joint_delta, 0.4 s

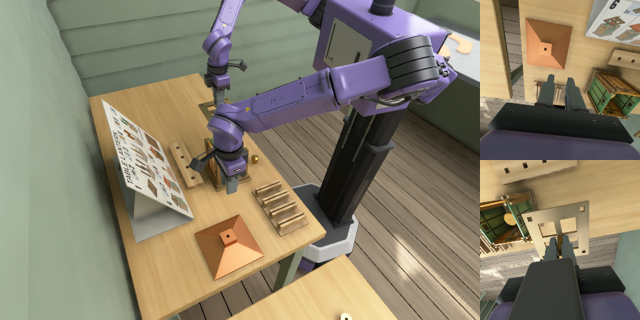R joints 119 30 49 100 92 74 -154, 506 -141 221, 0 0 -100, 14 -99 0, 12. L joints 123 27 32 82 -31 -70 -124, 579 244 222, 0 0 -100, 14 -99 0, 24. Torso joints 825. Base. Camera 708 697 806, -23 -66 -72, -95 31 2

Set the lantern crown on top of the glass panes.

R520497513499515529488488 L500500500501499501500500 B500500500
